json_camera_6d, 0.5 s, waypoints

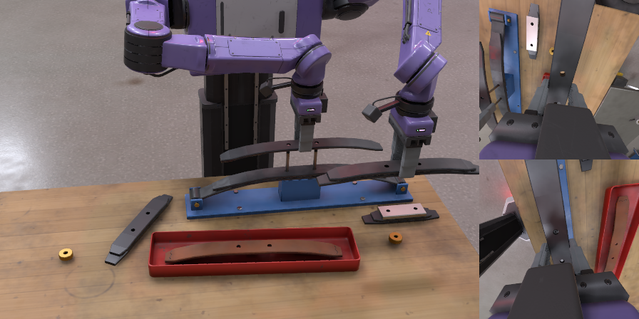R 145 -43 1395, 0 83 55, 13 55 -82, 40. L 322 10 1203, 0 84 55, 13 54 -83, 40. Base. Camera 894, 0 -84 -55
{"right": {"position": [0.145, -0.043, 1.395], "rotation": [0.991, -0.071, 0.113, 0.133, 0.549, -0.825], "gripper": 0.040}, "left": {"position": [0.322, 0.010, 1.203], "rotation": [0.991, -0.069, 0.111, 0.131, 0.544, -0.829], "gripper": 0.040}, "base": [0.000, 0.000, 0.000]}

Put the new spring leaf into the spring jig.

{"right": {"position": [0.144, -0.001, 1.426], "rotation": [0.991, -0.071, 0.113, 0.133, 0.548, -0.826], "gripper": 0.030}, "left": {"position": [0.321, 0.005, 1.201], "rotation": [0.991, -0.069, 0.111, 0.131, 0.542, -0.830], "gripper": 0.030}, "base": [0.000, 0.000, 0.000]}
